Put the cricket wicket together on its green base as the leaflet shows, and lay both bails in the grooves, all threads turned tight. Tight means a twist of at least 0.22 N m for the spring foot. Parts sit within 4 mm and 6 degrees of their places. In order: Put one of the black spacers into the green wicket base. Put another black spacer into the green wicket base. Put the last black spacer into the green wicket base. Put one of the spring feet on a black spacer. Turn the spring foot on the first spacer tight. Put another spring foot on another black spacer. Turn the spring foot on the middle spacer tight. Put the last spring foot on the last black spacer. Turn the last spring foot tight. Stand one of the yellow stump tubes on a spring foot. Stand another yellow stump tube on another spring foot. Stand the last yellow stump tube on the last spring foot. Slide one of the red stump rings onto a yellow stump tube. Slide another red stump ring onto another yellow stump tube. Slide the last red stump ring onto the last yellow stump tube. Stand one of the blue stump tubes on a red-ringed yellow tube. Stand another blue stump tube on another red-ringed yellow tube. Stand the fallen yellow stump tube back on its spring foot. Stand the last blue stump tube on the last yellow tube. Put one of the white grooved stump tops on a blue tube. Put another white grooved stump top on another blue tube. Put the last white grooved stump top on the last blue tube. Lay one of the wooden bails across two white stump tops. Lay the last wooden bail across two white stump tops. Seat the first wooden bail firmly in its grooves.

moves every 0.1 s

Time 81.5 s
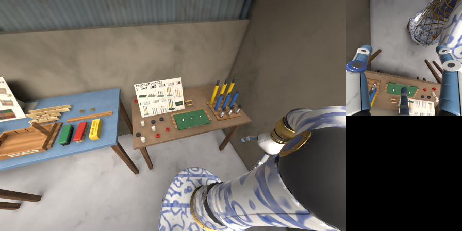C548 R599631306500600500400500502142t500418647i571541647m429541647e545531258

hold
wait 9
R500497500
R500491500e500492500
R500484500e500483501
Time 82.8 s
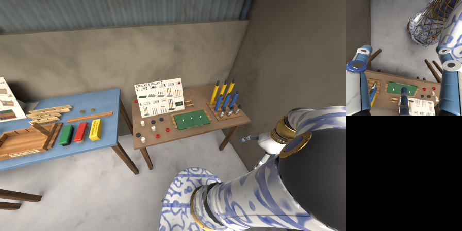C548 R600631306500600500400500502142t500418647i571541647m429541647e545533257

R500478500e500478500
R500474500e499479498
R500476500e499479498
R500478500e500479500
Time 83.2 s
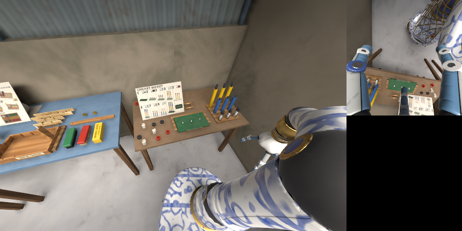C548 R600630306500600500400500502142t500418647i571541647m429541647e544532257

R500479500e500479500
R500480500e500479500
R500480500e501479501
R500482500e501478502
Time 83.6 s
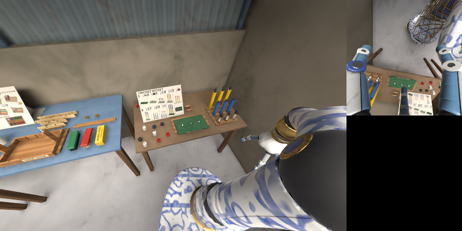C548 R599630306500600500400500502142t500418647i571541647m429541647e544533257

R500486500e501480503
hold
hold
hold
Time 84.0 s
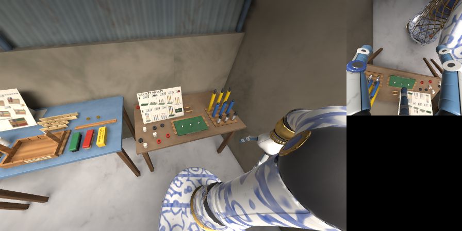C548 R599632306500600500400500502142t500418647i571541647m429541647e545531258

hold
hold
B501500501
B507501509
B516503522
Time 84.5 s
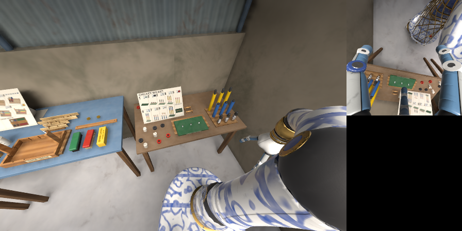C548 R599631306500600500400500502142t500418647i571541647m429541647e545531259

B526506536
B534508547
B539509554
B540509555
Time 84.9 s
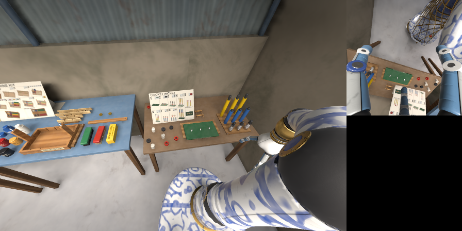C549 R599631306500600500400500502142t500418647i571541647m429541647e545531258

B538509553
B532508545
B524505534
B514503520
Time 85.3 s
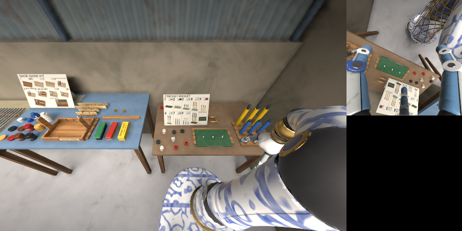C549 R600631306500600499400500502142t500418647i571541647m429541647e545531257

hold
hold
hold
hold
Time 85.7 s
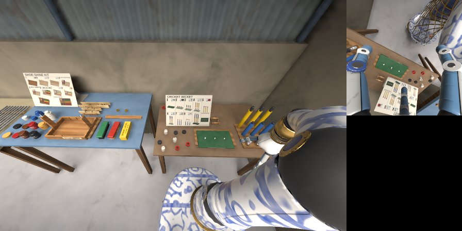C548 R599631306500600500400500502142t500418647i571541647m429541647e545531258

hold
hold
R497501511500499500500t500503500i498499500m502499500
R493504524500498500500t500508500i493496500m507496500
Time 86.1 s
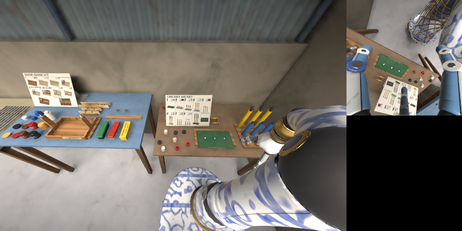C548 R599631307500600500400500501142t500419647i570541647m430541647e545531259

R489512535500497500500t500512500i490494500m510494500
R487520541500497500500t500511500i491495500m509495500
R485526544501496500500t500508500i491495500m509495500
R484529545501496500500t500506500i491495500m509495500
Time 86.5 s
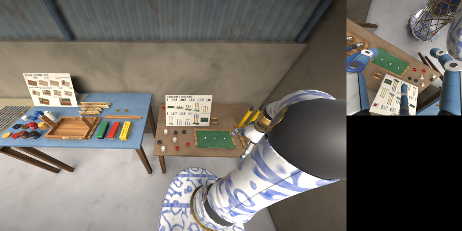C548 R594639323500600499400500497120t500432647i559534647m441534647e549532272

R483530543501495500500t500505500i491495500m509495500
R482530542501495500500t500505500i491495500m509495500
R481530541501495500500t500506500i491495500m509495500
R479532541501495500500t500507500i491494500m509494500
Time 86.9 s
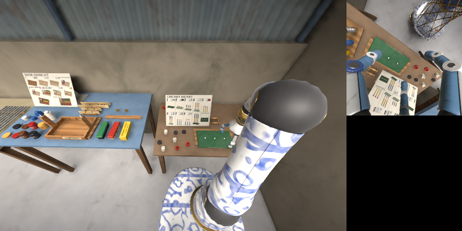C548 R586652341500600499401500489099t500439647i548528647m452528647e551537289

R478532540501495500500t500508500i490494500m509494500
R477532539501495500500t500508500i490494500m510494500
R476532538501495500500t500508500i490494500m510494500
R475533537501495500500t500508500i495497500m505498500
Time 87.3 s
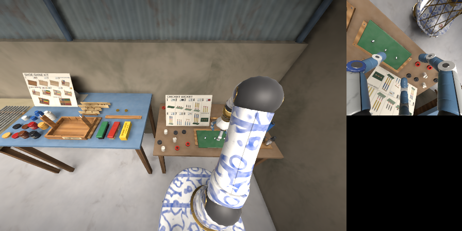C548 R577666358500600499402500482075t500449647i537521647m463521647e552546306

R474533536502495500500t500510500i496498500m505498500
R472532534502495500500t500511500
R471532534501495500500t500505499i490495498m510494498
R470533533501495500500i499499499m501499499e486530530
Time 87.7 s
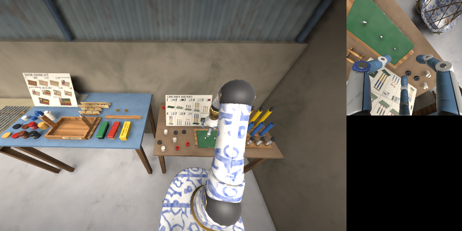C548 R565680372500600499403500475059t500460647i532518647m469518647e549557320

R470533532501495500500t500503499i498499499m502499499e484531528
R468533531501495500500t500503500i503502500m496502500
R467533530501495500500
R466533529501495500500i502501501m498501501
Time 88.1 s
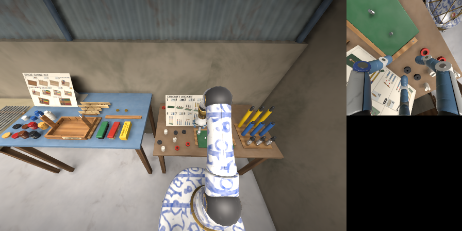C548 R552694385500600499405500468057t500463646i531518646m469518646e542571331

R466532528501495500500
R465532527501496500500
R465532526502496500500
R467530523502496500500
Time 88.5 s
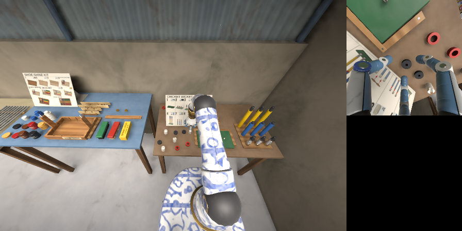C549 R537708396500600499407500462059t500463646i532519647m468519647e535587339

R473524519501497500500
R481517514501498500500
R490509507
R497502502
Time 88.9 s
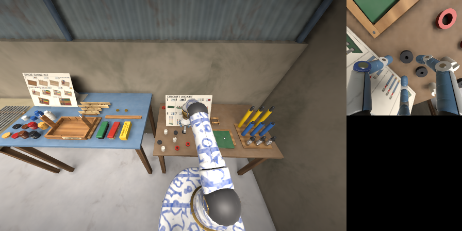C549 R528715402501600499409500459059t500463646i532519647m468519647e530598342

hold
hold
hold
hold
R499510497
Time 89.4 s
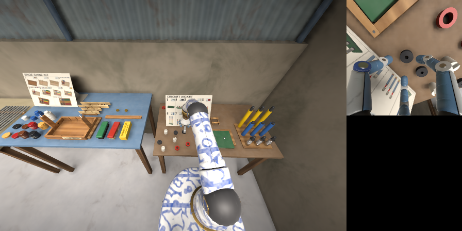C548 R528715403500600500409500460059t500463646i532519647m468519647e530598342

R498519495
R498524495
R499523496
R500519499
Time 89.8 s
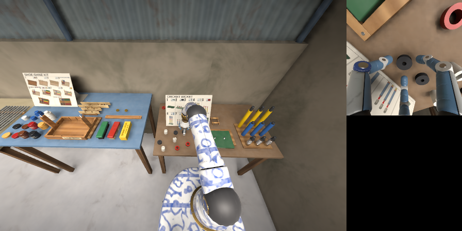C548 R528724401500600500409500459059t500463646i532519647m468519647e530604343

R500514499
hold
R500504499
hold
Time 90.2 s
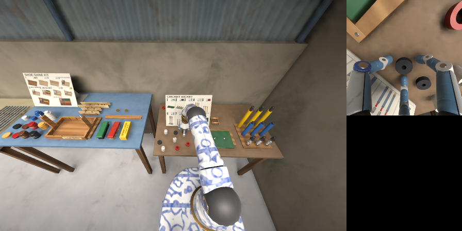C548 R528727401500600500409500460058t500463646i532518646m468518647e530606343

R500504500500500500500
Rm500501500
Rt500502500i497499500m502499500
R500502499t500504500i496498500m504498500e495501500
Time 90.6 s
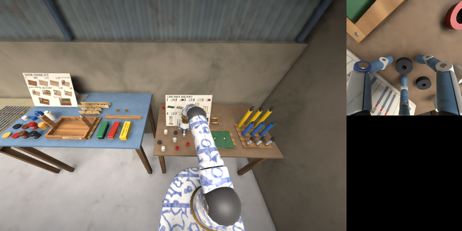C548 R528727401499600500409499460058t500464646i533518646m468518646e531607343

R500500499t500504500
Rt500504500i496498500m504498500
Rt500504500i496498500m504498500
Rt500504500i496498500m504498500
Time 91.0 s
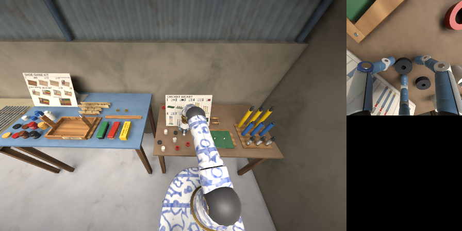C548 R528727400500600500409500460048t500469646i528516646m472516646e530606343

Rt500504500i496498500m504498500
Rt500504500i496498500m504498500
Rt500504500i496498500m504498500
Rt500504500i496498500m504498500
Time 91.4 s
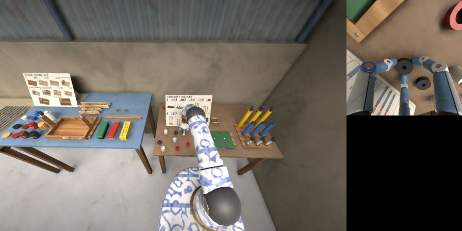C548 R528727400500600500409500460039t500474646i524514646m476514646e530606343

Rt500504500i496498500m504498500
Rt500499500i496498500m501499500
R500500500t500504499i494497498m506496498
Rt500513494i484491492m517490492
Rt500522490i476486486m526485485
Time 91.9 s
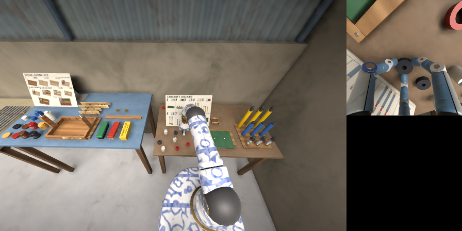C548 R528727400500600500409500460034t500475646i522513646m478513646e530606343

Rt500522489i474485484m527485483
Rm526485484
hold
R500498500
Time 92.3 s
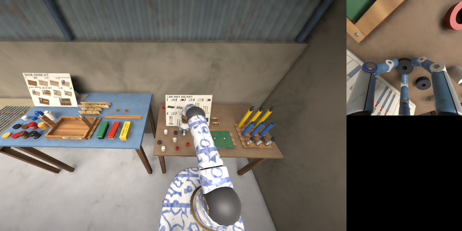C548 R528727400500600500409500460032t500477646i521512646m479513646e530606343

R500490500
R502480500500501500500
R510472498500502500500
R520469497500504500500
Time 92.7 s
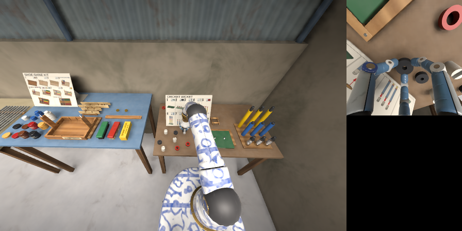C548 R529720400500600501408500461032t500477646i521512646m479513646e531599342

R532470494499506500500
R542475492499506500500
R549480491499507500500
R551484491499507500500
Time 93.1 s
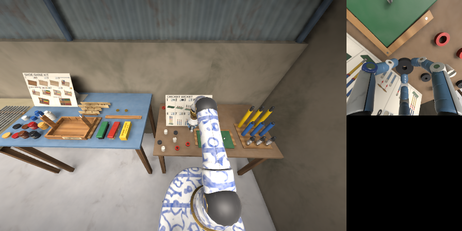C548 R546709398500600500405500469032t500477646i521512646m479513646e540588340

R551488491500508500500e525488495
R551491490500508500500e524492496
R553493490499508500500
R553495491499508500500
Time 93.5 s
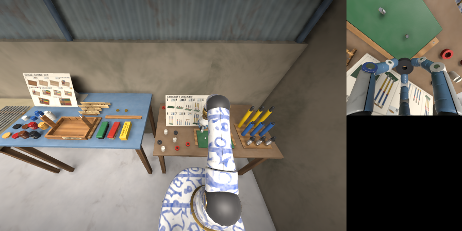C548 R568705394500600500402500481032t500477645i521512646m479513646e551585338

R553497491500508500500
R553498490500508499500
R553500490500507499500
R552502490500507500500
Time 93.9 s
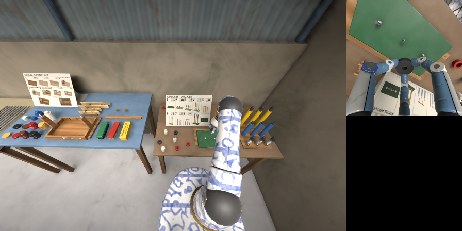C548 R590704390500600500400500492032t500477645i521512646m479513646e564586336

R551505490500507500500
R547508491500506500500
R535510494501504499500e517515498
R522511496501503499500m525484485e509514501
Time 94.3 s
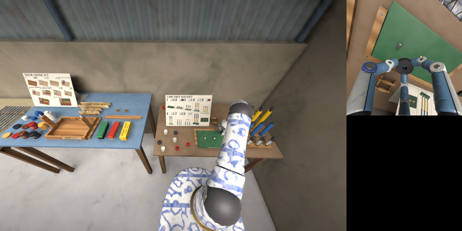C548 R609707386500600500400500500032t500477645i521512646m479513646e575592334

R511507498
R504502499
hold
hold
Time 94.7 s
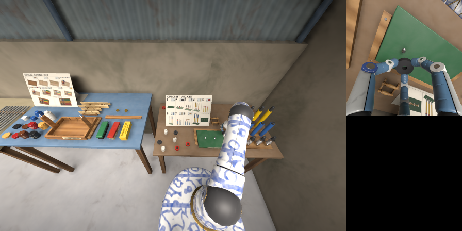C548 R612709385500600500400500502032t500477646i521512646m479512646e576594334

hold
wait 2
R500500501
hold
hold
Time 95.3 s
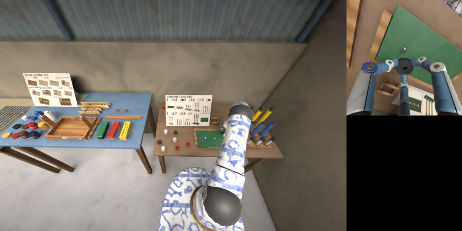C548 R612709386500600500400500502032t500477646i521512646m479512646e576594334

hold
R504504493
R508509487
R508513488
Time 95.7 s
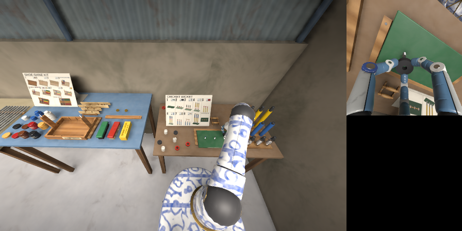C548 R614711382500600500400500502032t500477646i521512646m479512646e577594333

R505515492
R502514497
R501511499
R500510499
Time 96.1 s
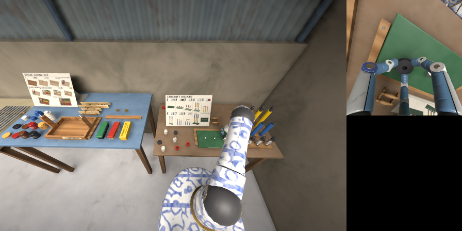C548 R615717381500600500400500502032t500477646i521512646m479512646e579598333

R500508500
R500504500
R500501500
hold
hold
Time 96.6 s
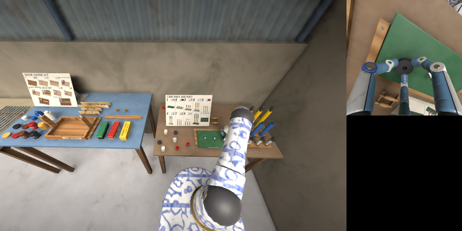C548 R615719381500600500400500502032t500477646i521512646m479512646e579600333

R500505500
R500510500
R500511500
R500507500
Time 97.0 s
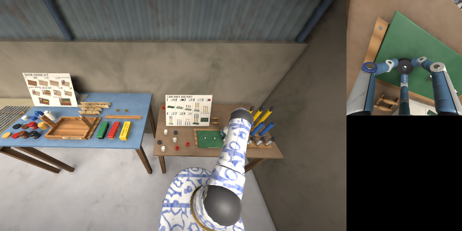C549 R615722381500600500400500502032t500477646i521512646m479512646e580602334

R500504500
hold
hold
R500501500t500511496i486492494m513491494
R500500500t500499500i499500500m501500500
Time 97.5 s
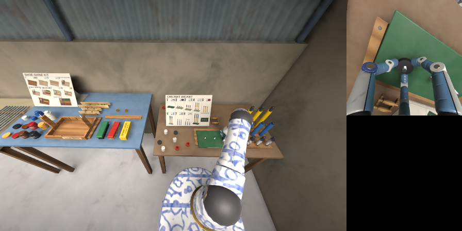C548 R615723381500600500400500502033t500477646i521512645m479512646e580603334

Ri501500500m499500500
Rt500499500i501501500m499501500
Rt500499500i502501500m499501500
Rt500498500i502501500m498501500
Rt500490500i508505500m492505500
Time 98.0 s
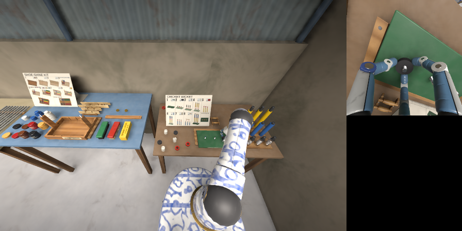C548 R615723381500600500400500502039t500473646i524514646m476514646e580603334

Rt500484500i513508500m487508500
Rt500484500i514509500m486508500
Ri512507500m488507500
R500500500t500500501i509505501
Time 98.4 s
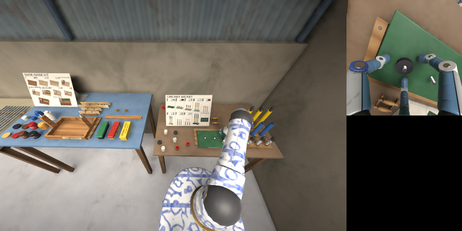C548 R615723381500600500400500502071t500456646i537522645m462522646e580603334

R500492500m496502501
R500481500t500504500i503501501m500500501
R497471501i496497501m505497501
R492467501i494496500
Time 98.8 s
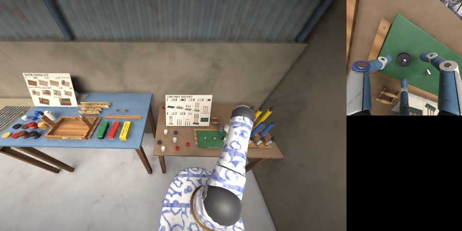C548 R614714381501600501400501502070t500461646i539522647m462522647e579597333

R479470503i494497500m505497500
R466475505499500501500i496498500
R455482508e471480505
R449488509e466483506
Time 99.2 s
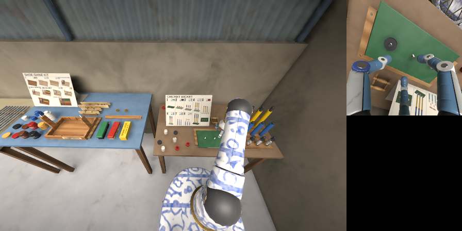C548 R599704384500600500400500502063t500461646i535520647m466520647e570585333

R445493509
R445496509
R445499510
R444501510
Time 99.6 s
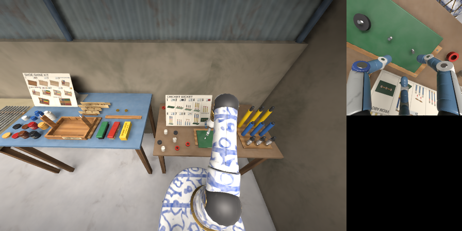C548 R575703388500600500400500502063t500461646i534520647m466520647e556581335

R445502509
R445503509
R445504509e464505504
R445505509
